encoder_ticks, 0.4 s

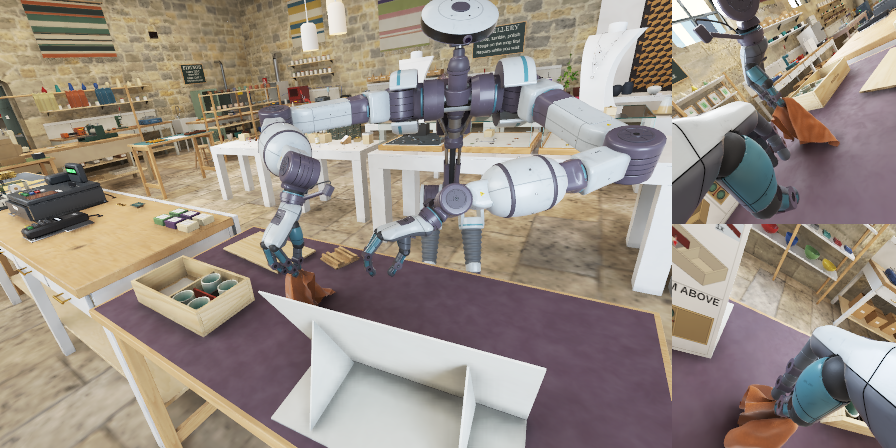R joints 108 63 -98 96 60 -70 74, 763 -439 987, -12 8 -99, 83 -55 -14, 0, tips 19 46 154, 31 61 154, 5 60 154. L joints 93 24 -93 100 45 -27 32, 678 -222 947, 17 -33 -93, -42 83 -38, 40, tips 21 -28 153, 30 -88 155, 6 -89 154. Torso joints 502. Base. Camera 1463 -105 1421, -88 -26 -39, -24 97 -11
3281,2766,930,3145,2734,1247,2894,0,19,46,154,31,61,154,5,60,154,3103,2323,989,3185,2561,1736,2414,40,21,-28,153,30,-88,155,6,-89,154,502,0,0,2048

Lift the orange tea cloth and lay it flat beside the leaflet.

3342,2805,942,3237,2718,1186,2905,0,25,76,142,28,42,146,7,51,149,3102,2323,989,3184,2563,1738,2413,40,21,-28,153,30,-88,155,6,-88,155,502,0,0,2048
